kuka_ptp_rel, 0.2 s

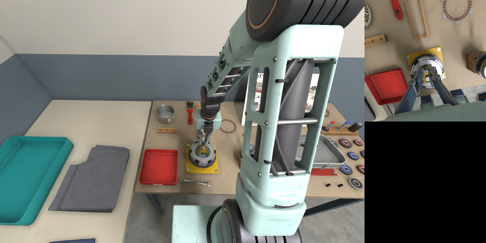R joints -1 27 6 128 -6 26 11, 403 45 123, 0 0 -100, 2 -100 0, 16. Torso joints 402. Base. Camera -4 137 753, 63 1 -77, 2 -100 0

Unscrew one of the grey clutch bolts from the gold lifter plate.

PTP_REL {A1 -5.16, A2 -0.09, A3 -6.37, A4 0.14, A5 6.71, A6 -0.20, A7 18.53}
